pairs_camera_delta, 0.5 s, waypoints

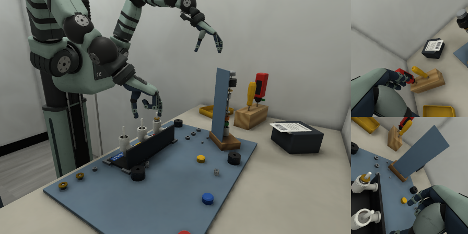R -80 -9 600, 2 93 37, 99 -7 11, 36, tips 12 6 105, 13 73 105, 5 37 62, -8 34 55. L 138 -286 885, -3 94 34, -96 -12 25, 81, tips 13 10 103, 18 -89 104, 3 -89 105, -11 -90 102. Base. Camera 352, 2 -94 -34

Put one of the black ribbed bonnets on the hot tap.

R: position x=-11 y=+38 z=-62 rotation rx=-0.3 ry=-20.1 rz=-6.3 grip=+1 thumb thumb_x=+0 thumb_y=+0 thumb_z=+0 index index_x=+0 index_y=-1 index_z=+0 middle middle_x=+0 middle_y=+0 middle_z=+0 ring ring_x=+0 ring_y=+0 ring_z=+0 | L: position x=+0 y=+0 z=+0 | base forward=+0 left=+0 turn_left=+0.0
